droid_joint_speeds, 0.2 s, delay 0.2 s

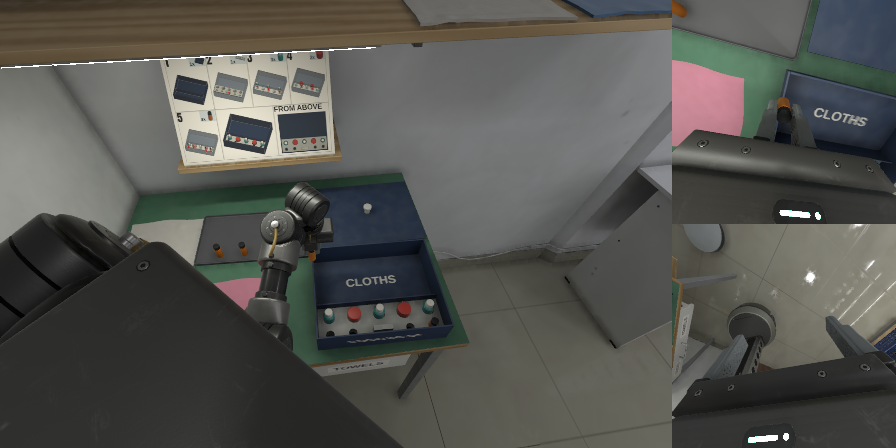R joints -35 127 17 112 -57 19 135, 437 -487 409, 0 0 -100, 0 -100 0, 110. L joints 12 -2 31 103 -35 -107 46, 457 400 138, 9 10 -99, 69 -72 -1, 19. Torso joints 938. Base. Head 38 50. Camera 111 47 830, 51 40 -77, 61 -79 0

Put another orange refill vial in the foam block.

[0.00, 0.00, 0.00, 0.00, 0.00, 0.00, 0.00, 0.00, -0.05, -0.06, -0.62, -0.01, 0.01, -0.06, 0.59, 0.88, 0.001, 0.000, 0.000, 0.00, 0.00, 0.00]
